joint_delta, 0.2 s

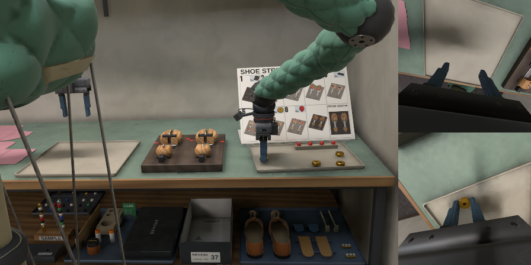R joints 58 44 -92 84 68 -64 -57, 763 -298 22, 0 0 -100, 97 23 0, 26. L joints 46 60 -72 114 62 -79 70, 626 326 173, 0 0 -100, 30 -95 0, 70. Torso joints 944. Base. Camera -509 -623 507, 88 38 -29, 38 -92 -5

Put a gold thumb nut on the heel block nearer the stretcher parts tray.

R501501500502500499501474 L500500500499500500500500 B500500500
